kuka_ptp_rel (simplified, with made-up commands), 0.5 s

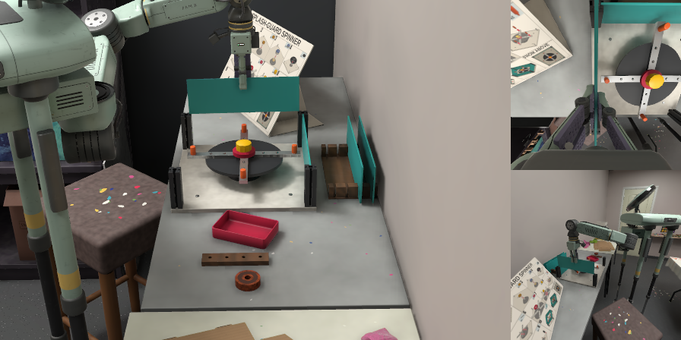R joints -69 110 78 90 -111 -101 5, 712 180 192, 1 -1 -100, -50 -87 0, 3. Torso joints 619. Base. Camera -167 -1439 908, 43 77 -47, 87 -50 -2

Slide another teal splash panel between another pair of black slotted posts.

PTP_REL {A1 0.31, A2 -0.96, A3 0.90, A4 0.75, A5 1.06, A6 0.64, A7 -0.54}
GRIP(0.0)
